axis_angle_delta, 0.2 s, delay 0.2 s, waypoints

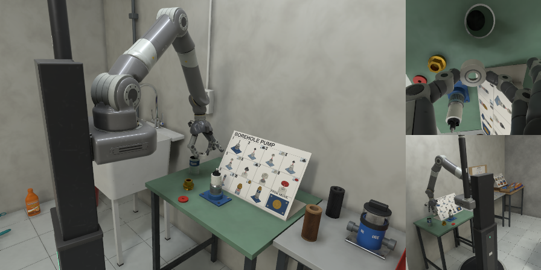R 543 236 155, 6 -7 -100, 100 3 5, 43, tips 0 -35 176, 30 99 175, 0 31 178, -30 105 172. Base. Camera -174 -838 659, 53 79 -30, 84 -55 4

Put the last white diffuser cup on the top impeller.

position: -4.1 -8.1 4.0; rotation: 0.00 0.03 -1.00 33.1; gripper: 2.8; thumb: 0.0 0.8 -0.2; index: 0.0 -0.5 0.1; middle: 0.0 -1.2 -0.3; ring: 0.0 0.3 -0.2
base: 0.0 0.0 0.0
